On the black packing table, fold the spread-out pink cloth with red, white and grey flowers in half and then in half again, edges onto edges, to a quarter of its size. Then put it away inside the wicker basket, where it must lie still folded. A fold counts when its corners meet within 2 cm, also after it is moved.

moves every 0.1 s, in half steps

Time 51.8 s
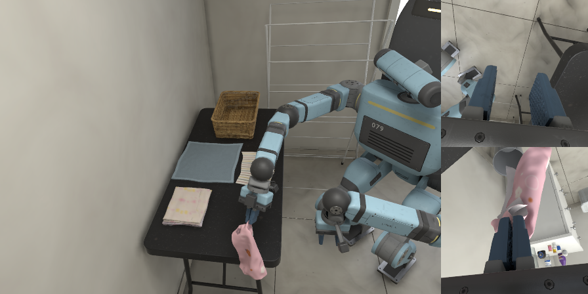C537 R506708421474588460583500444002e554678532 L567720409500600500402500518041e662696387

R499580492
R498568498
R498554498498500500500
R500528498
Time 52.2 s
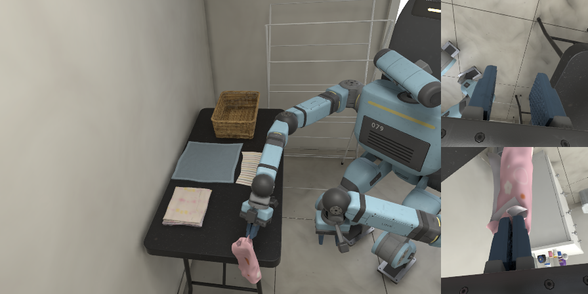C537 R505723419473587459583500445002e553686532 L567720409500600500402500518041e662696387

R500508500
hold
hold
hold
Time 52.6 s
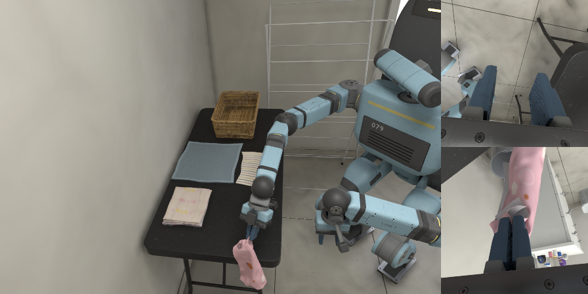C537 R505724419473587458583500445002e553687532 L567720409500600500402500518041e662696387

hold
hold
hold
hold
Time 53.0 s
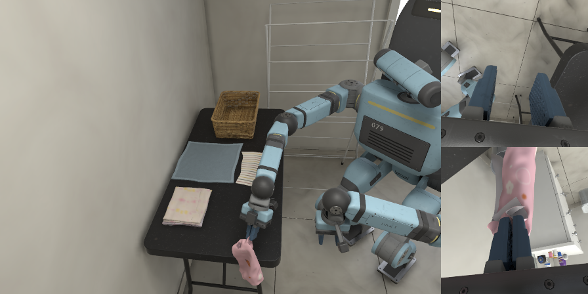C537 R505724419473587458583500445002e553687532 L567720409500600500402500518041e662696387

hold
hold
hold
hold
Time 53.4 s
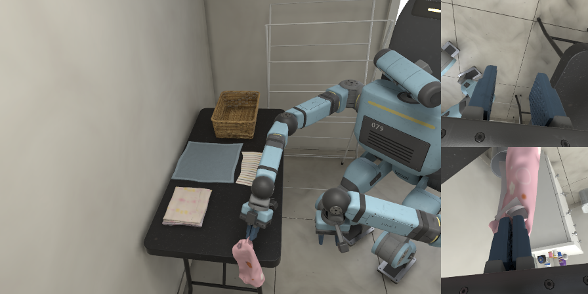C537 R505724419473587458583500445002e553687532 L567720409500600500402500518041e662696387

hold
hold
hold
hold
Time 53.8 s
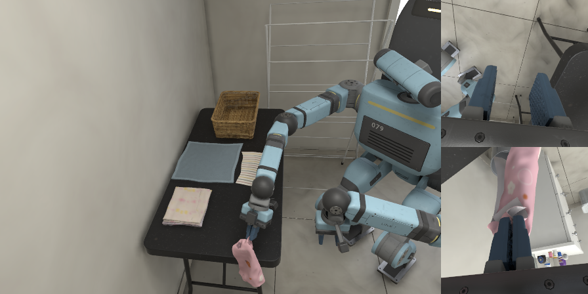C537 R505724419473587458583500445002e553687532 L567720409500600500402500518041e662696387

hold
hold
hold
hold
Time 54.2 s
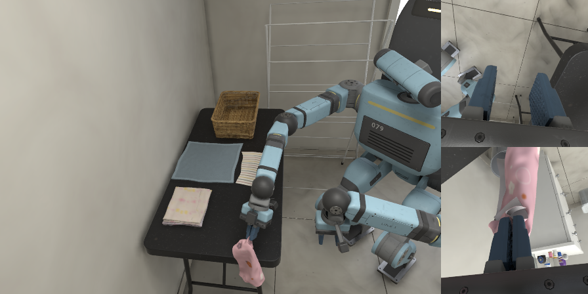C537 R505724419473587458583500445002e553687532 L567720409500600500402500518041e662696387

hold
hold
hold
hold
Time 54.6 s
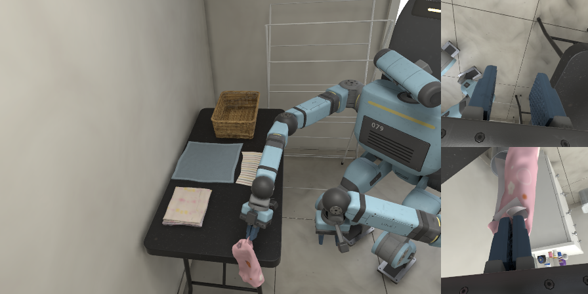C537 R505724419473587458583500445002e553687532 L567720409500600500402500518041e662696387

hold
hold
hold
hold
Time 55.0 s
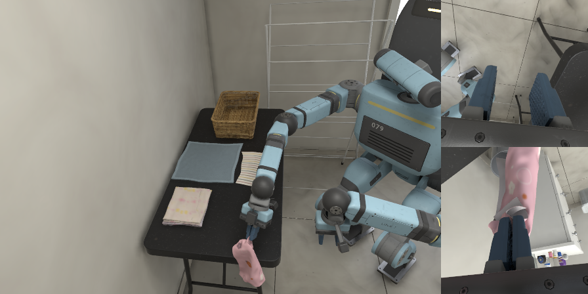C537 R505724419473587458583500445002e553687532 L567720409500600500402500518041e662696387

hold
R498518520508498495500
R497534542517496489500
R498538552519496487500
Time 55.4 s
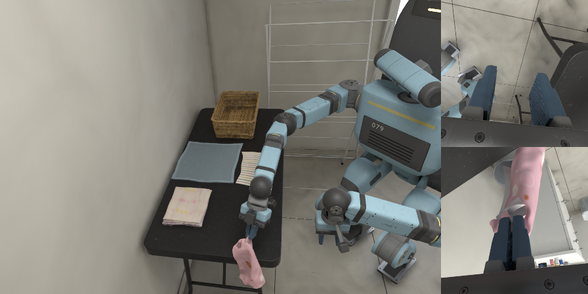C537 R505727422475589462584500446002e552688534 L567720409500600500402500518041e662696387

R502536554519494487500
R503530560519494489500
R507524563519494489500
R507518565519494489500
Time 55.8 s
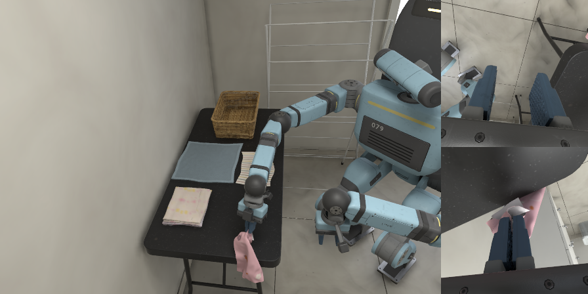C537 R506735437486596476587500450002e547690542 L567720409500600500402500518041e662696387

R509514565519494489500
R509514567517494491500
R509512565515494491500
R509510565513494493500
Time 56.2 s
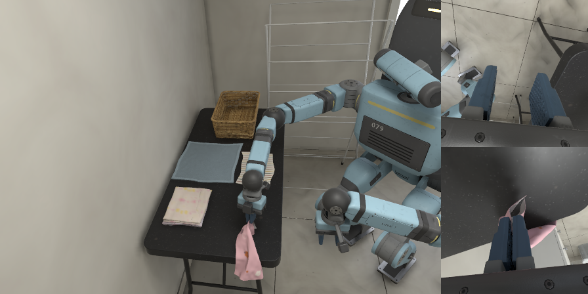C537 R508738452494599488589500454002e542690552 L567720409500600500402500518041e662696387

R509508563510494495500
R511506565508494495500
R511504565508494495500
R511504563506494496500
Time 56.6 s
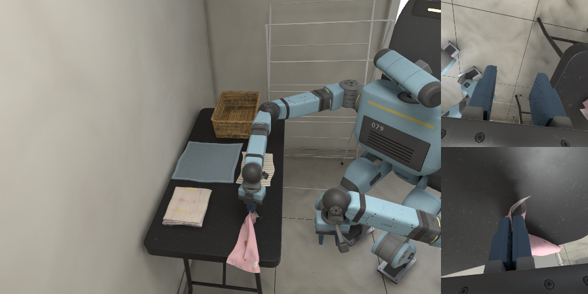C537 R510740466498600495591500458002e538690565 L567720409500600500402500518041e662696387

R511504563504492498500
R511502563504492498500
R511502563504494498500
R511502563504494498500
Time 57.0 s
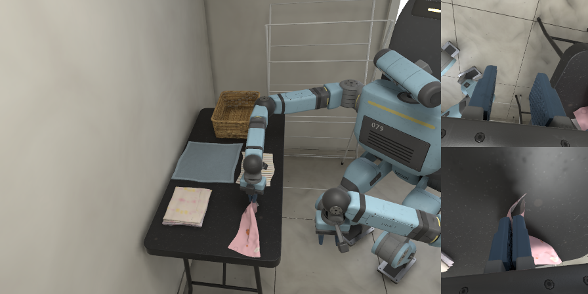C537 R513740480499600497593500463002e535690579 L567720409500600500402500518041e662696387

R511502563504492498500
R510502557504494498500
R508502547502496498500
R504500526
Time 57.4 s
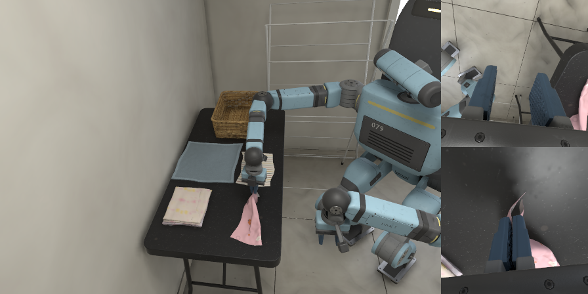C537 R515741492499600500594501467002e535690591 L567720409500600500402500518041e662696387

R501500508
hold
R500500498
hold
hold
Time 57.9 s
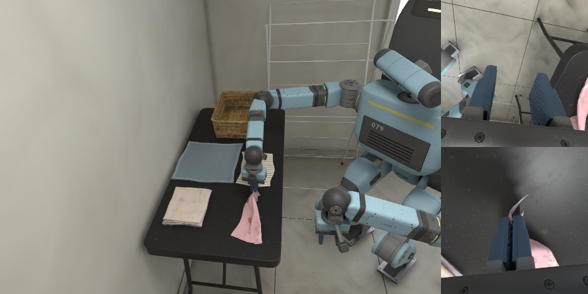C537 R515741494500600500595500468002e535690592 L567720409500600500402500518041e662696387

hold
R500500498
hold
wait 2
R509504515500502500500
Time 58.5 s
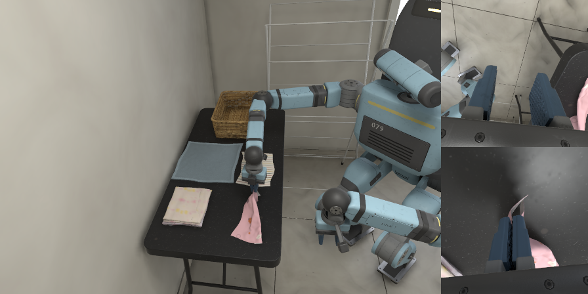C537 R515741494500600500595500468002e535690592 L567720409500600500402500518041e662696387

R518508529500506500500
R521510534500506500500e501498536
R524512530500506500500e502496532
R529514520500508500500 Le502492498
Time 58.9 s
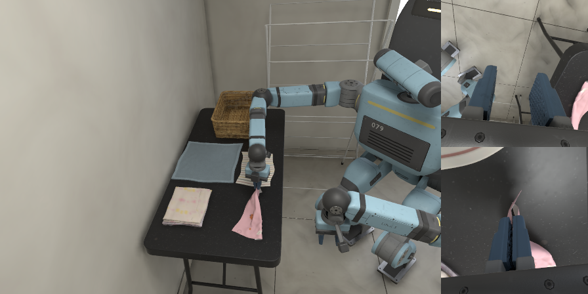C537 R520743500500600500593500463002e535689599 L567720409500600500402500518041e662696387

R533516515502508498500
R533518511500506498500
R534522507500506500500
R532526504500506500500
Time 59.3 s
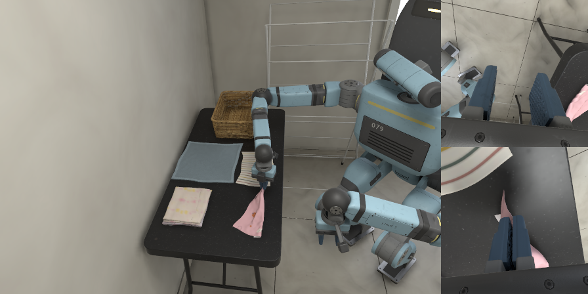C537 R527747503500600500591500458002e535691602 L567720409500600500402500518041e663695387

R530526502500506500500
R530528500500506500500
R530528498500504500500
R530524496500502500500
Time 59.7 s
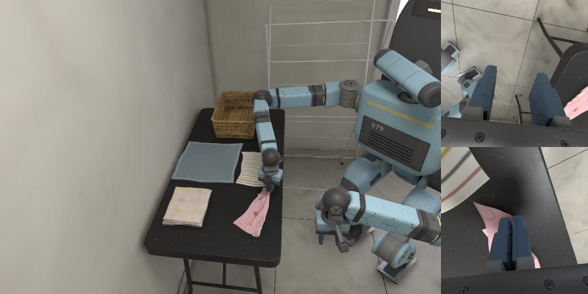C537 R534753503500600500589500455002e535694602 L567720409500600500402500518041e663695387

R528518496500502500520
R524510498
R518504501500500500534
R516500503
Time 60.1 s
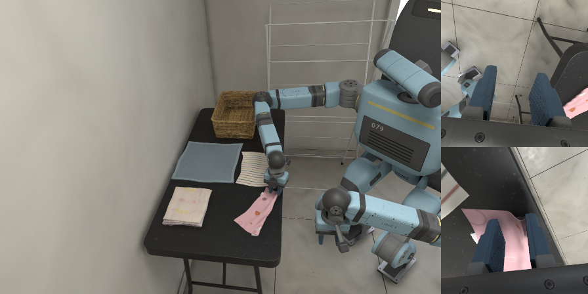C537 R539756502499600500589500454036e535695601 L567720409500600500402500518041e663695387

R518498503500500498504
R522492502
R524488502
R516490501
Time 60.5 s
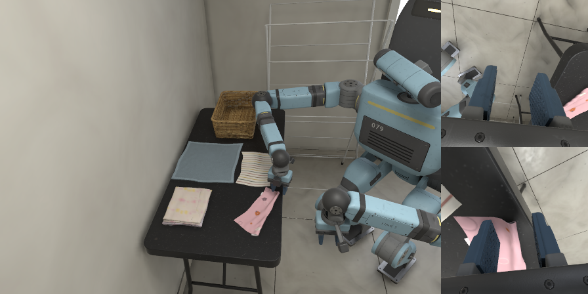C537 R544754503500600500589500454040e535695602 L567720409500600500402500518041e663695387

hold
hold
hold
R500474500500510500500 L491504513500486500500
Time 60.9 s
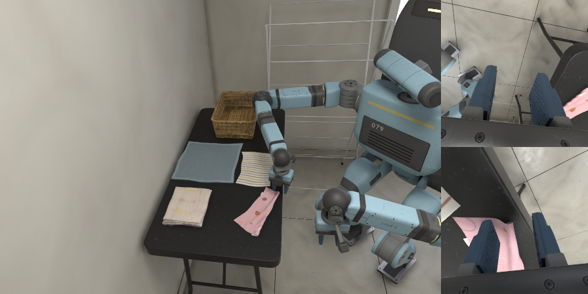C537 R545753503500600500588500453040e535695602 L567720409500600500401500516041e663695387

R502448500500520500500 L482510529500472500500
R498446498500532500500 L473514542500460500500
R494456494500544500500 L466516550500450500500
R491470491500554500500e499480492 L462518555498444500500
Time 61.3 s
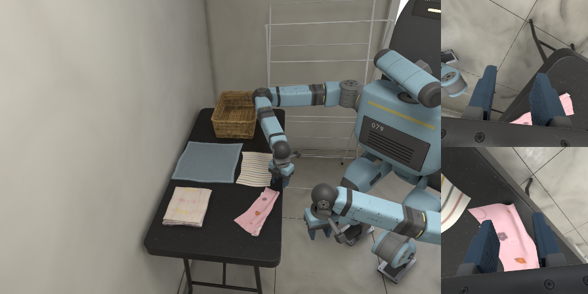C537 R544742502500600500571500430040e535691602 L561723419501600500402501483041e656697391

R489480491500558500500 L461520559498442500500
R487486491500560500500 L463518559500440500500
R487492491500560500500 L461518559500440500500
R487492489500560500500 L461518559500440500500
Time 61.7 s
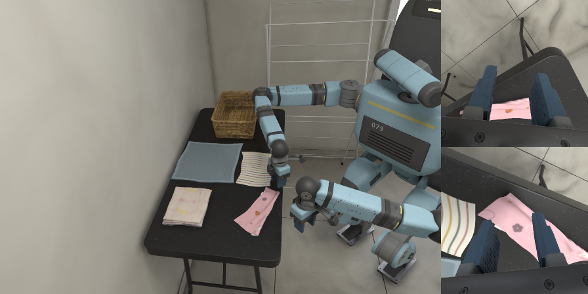C537 R541739500500600500532500405040e535689600 L552727432501600500420501441041e646699400

R487490489500562500500 L461518557500442502500e461508543
R487492491500560500500 L464518555500444502500e465504541
R489492491500556500500 L466518554500446500500
R491494491500550500500 L468516550500450500500
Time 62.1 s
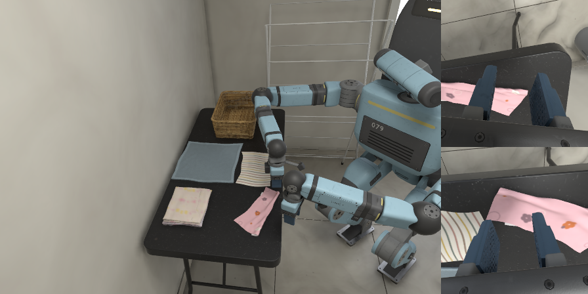C537 R538737498500600500487500401040e535688598 L544731444501600500452500412041e638701410

R492494493500540500500 L473512540500460500500
R494496498500522500500 L486506521500478500500
R498498500500508500500 L496502506
hold
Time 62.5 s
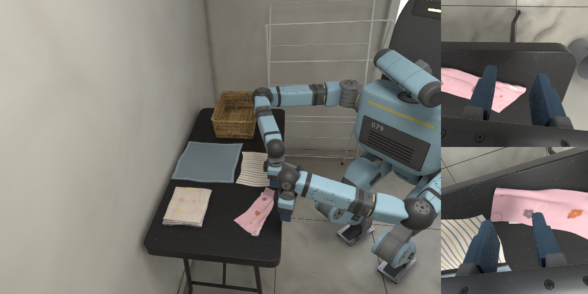C537 R538737497500600500473500404040e535688597 L541732448501600500465500406041e634702416

hold
hold
hold
R485512487500510500509 L510500475500494500497
R472524476500522500519 L520500449500488500494
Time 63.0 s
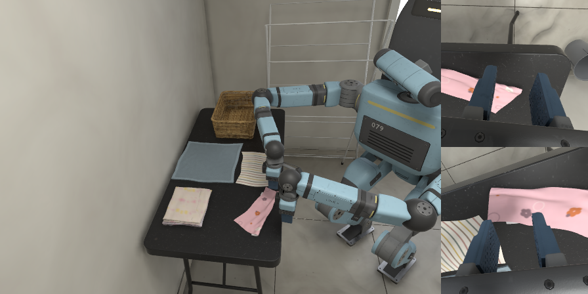C537 R535738495500600500467500405041e535689596 L543732445501600500468500405040e635702414

R466532467500530500500 L527502434500484500500
R462532467500532500521e499506464 L527500432500484500500
R459534465500532502500 L525498434500486500500e535496459
R457536463500530502507 L523500442500486500500
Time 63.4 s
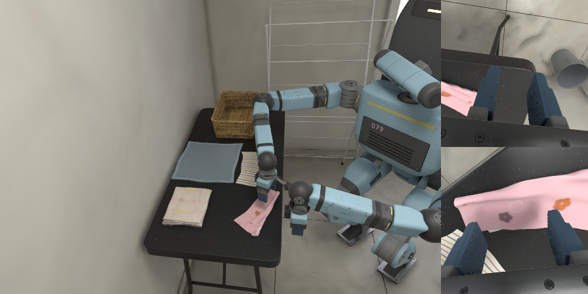C537 R527746488500600500446500416078e535690588 L548732430500600500479500402035e643703405

R459544465500526500500 L515498463
R462548471500520500500 L507502485500498500497
R471544480500512502500
R485534489
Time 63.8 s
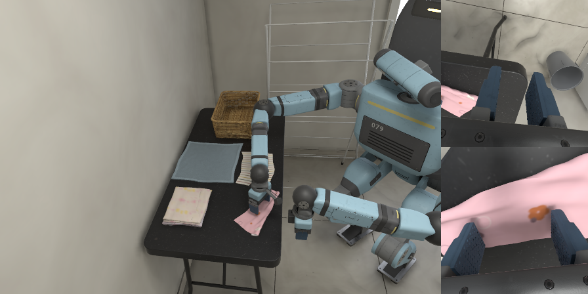C537 R519756482500600501435500424078e535695580 L550732426500600500481500402032e645703402

R492528495
R496522498500500500503
R498512500
hold
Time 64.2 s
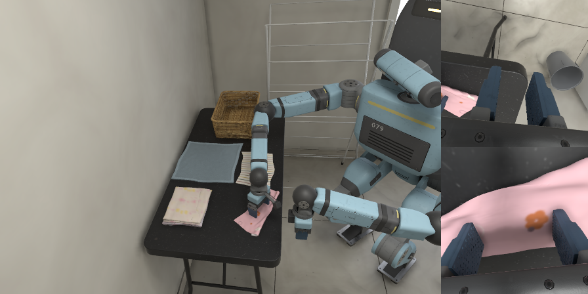C537 R519759482500600500435500424081e536697579 L550732427500600500481500402032e645703402

R500504500500500500497
hold
R500502500500500500490
hold
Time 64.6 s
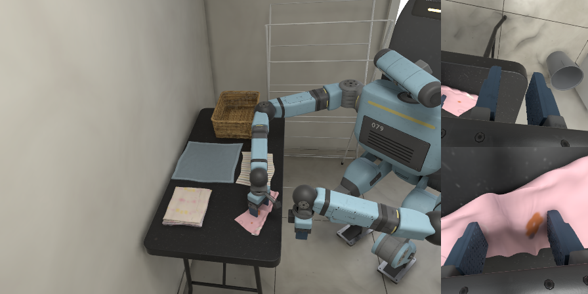C537 R519759481500600500435500424070e536697579 L550732427500600500481500402032e645703402

R500504502500500500510
hold
hold
hold
R504502494500492500500
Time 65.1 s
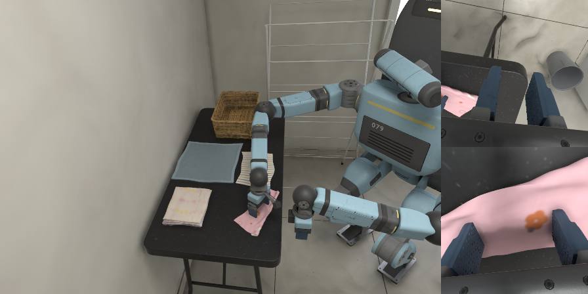C537 R519759482500600500435500424080e536697579 L550732427500600500481500402032e645703402

R507502487500482500500
R507502485500478500500
R507502485500480500500 L500500498
R509502485500480500500
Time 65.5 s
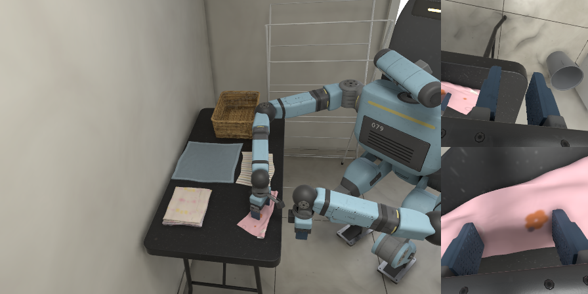C537 R520759479500600500446500416080e536698576 L550732427500600500481500402032e645703402

R509502485500480500500
R507502485500480500500
R507502485500480500500
R509502485500480500500
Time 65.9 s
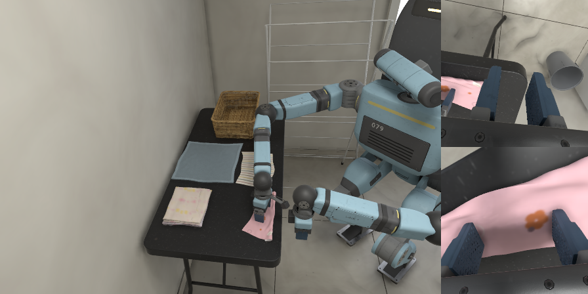C537 R522759476500600500459500409080e537698573 L550732426500600500481500402032e645703402

R509502485500480500500
R507502487500480500500
R507502487500482500500
R505502492500488500500
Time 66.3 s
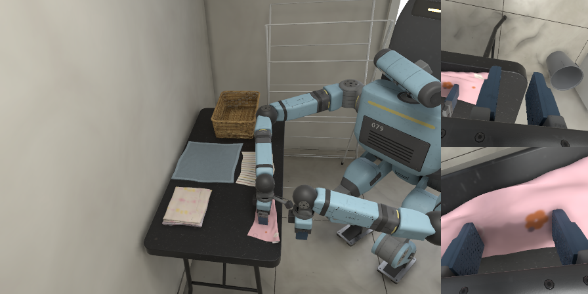C537 R524759472500600500475500403080e537698570 L550732426500600500481500402032e645703402

hold
R500502500
hold
R500500500500502500494
R501480508500506500500
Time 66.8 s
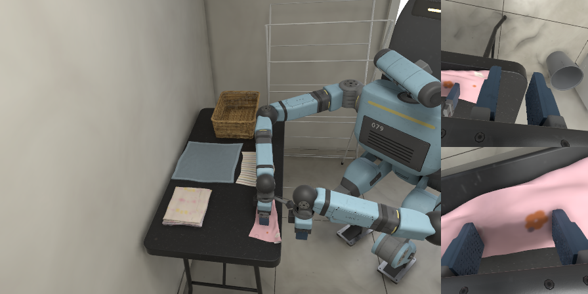C537 R524759472500600500476500403079e537698570 L550732426500600500481500402032e645703402

R503456516500514500490
R504444528500528500488 L496502504
R503448542500540500479 L491504507500498502500
R502462552500550500500 L485506513500498504500
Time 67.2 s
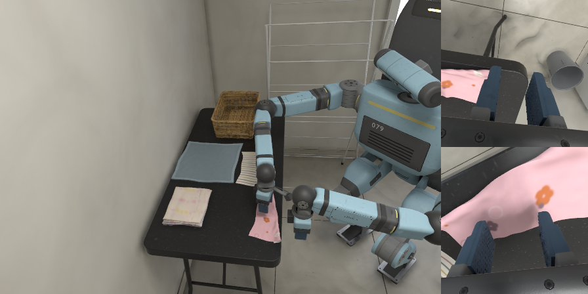C537 R525749478500600500457500410048e536693577 L549733427500600500482500402032e645703403

R502470556500558500487 L481506515502500506500
R502478558500560498500 L479508516502500506500
R502484556500562498492 L474510520502500506500
R502488548500562500500 L464514527501500510500
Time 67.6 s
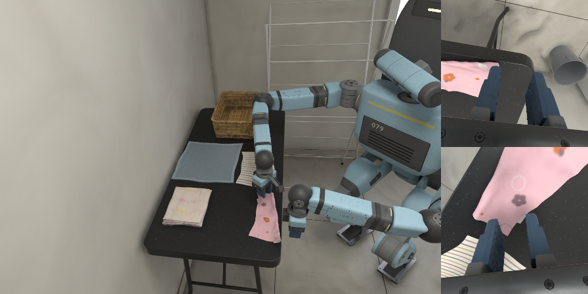C537 R525743491500600500421500438027e535691590 L544735431495600501482500402032e642704406

R501492542500562500500 L451518536503500514500
R502500532500560500500 L440522546503500516500
R500506524500560500500 L430526553503500518500
R500508520502558500500 L425530556502500520500e461506557
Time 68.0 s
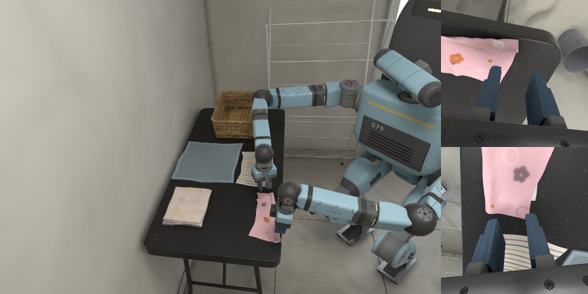C537 R526743498500600500403500475027e535691598 L533738439485599503482500402032e635707416

R501508518502554498500 L428528555504500520500
R501506514500544500500e501494514 L438522547503500518500
R501506510500534500500 L453518536501500514500
R502502506500520500500 L474510520501500508500
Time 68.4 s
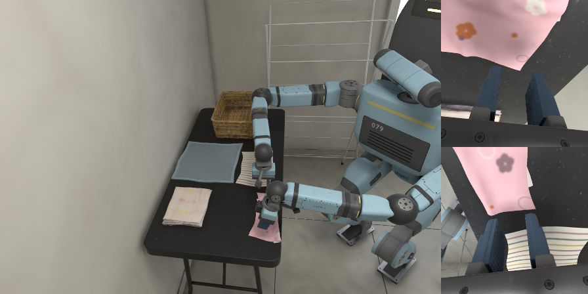C537 R526744502500600500401500516027e535690601 L518745451471596505482500402032e628708427

R500500502
hold
hold
R495528512 L476522502501500508500
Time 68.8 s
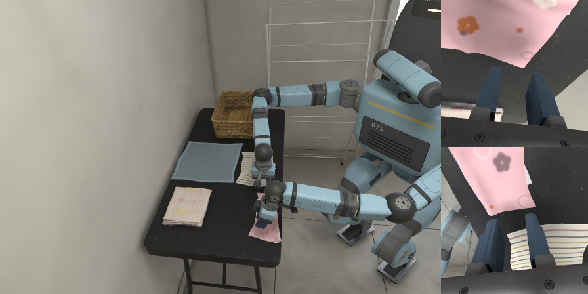C537 R525745502500600500402500519027e535690601 L516745452469595506482500402032e628708428

R490556523 L453546506503500516500
R490562523 L455552509503500516500
R493548515 L469544506501500512500
R497534508 L486532501501500508500
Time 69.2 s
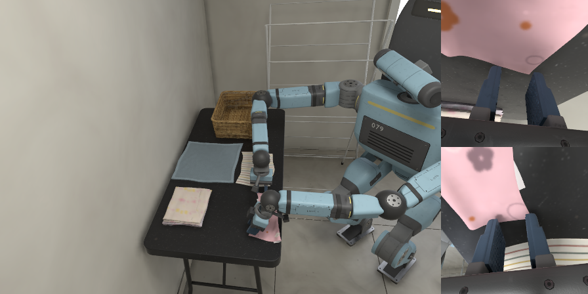C537 R524757506500600500402500518027e536695605 L508756453460591507482500402032e626713436

R500526504 L496526502
R500516500 L498516498
R500506500
R500504500500498500497 L500508500
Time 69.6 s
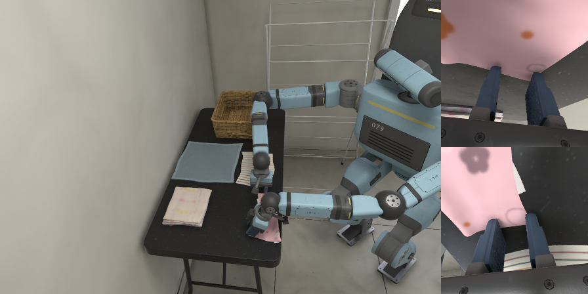C537 R524759507500600500402500518027e536697605 L507757453459591508482500402032e626714437

hold
hold
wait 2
L502508502500500500492
R498502498500500500490 L504508506500500500490
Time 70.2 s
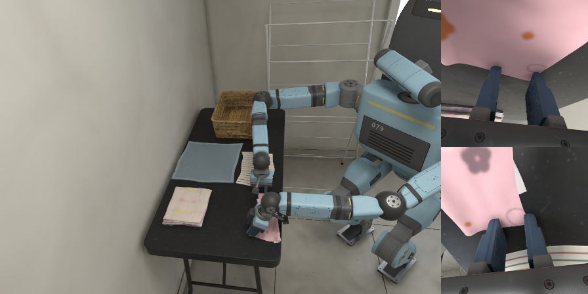C537 R524759507500600500402500518024e536697605 L507757453458591508482500402031e626714436

R498502500502500500490 L501508508500500498490
R500504502502500500490 L499508510
R498504500500502500490 L501508510500500500490
R498504498500500500493 L503508510500500500490
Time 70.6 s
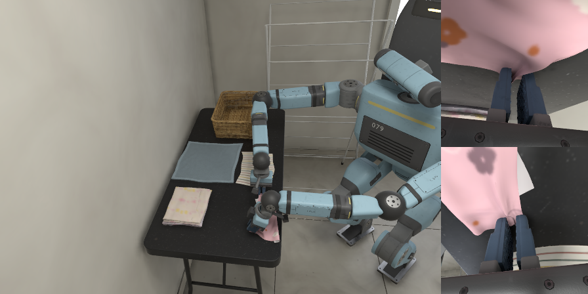C537 R524759507500600500402500518005e536697605 L508757456458591507482500402011e626715437

R500504500 L501508508500500500494
R500502502500500498495 L499508508500500498494
L502508504
R498504500
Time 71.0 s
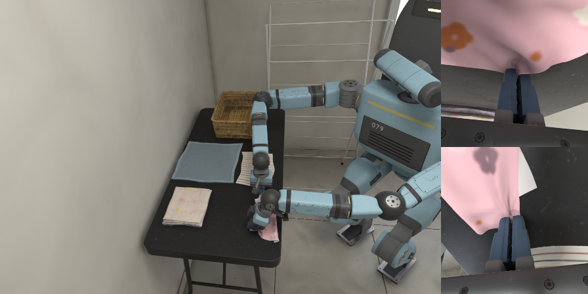C537 R524759507500600500402500518002e536697605 L508757457459591507482500402002e626715437

hold
R500500500 L500504500
R502482500 L502488500e501488492
R506462498 L506466498
R518442497 L516442497
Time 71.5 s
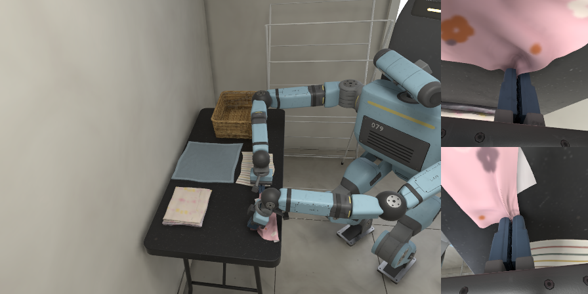C537 R524755507500600500402500518002e536695605 L509754457459591507482500402002e626713435

R528432496 L526430498
R533430494 L533430494
R539432493 L537432493
R545436491 L545436493e526478446
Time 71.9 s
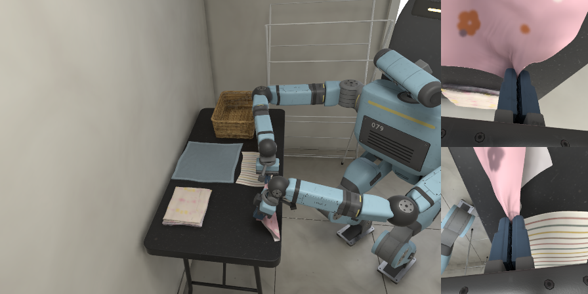C537 R530742506500600500402500518002e536690606 L515741456459591507482500402002e630709425

R551444492 L551444494
R561460491e499476486 L561460491
R569476489e499478486 L571476491
R577494490e497492482 L577494490
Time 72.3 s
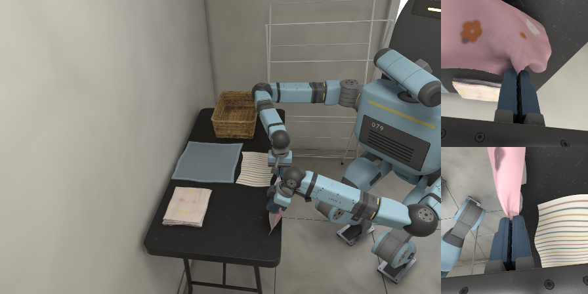C537 R545731503500600500402500518002e535684603 L529729454459591507482500402002e638707412

R577504490 L575506488
R569508489500500500500 L567508489
R557510492 L559510493
R533504494 L533504494
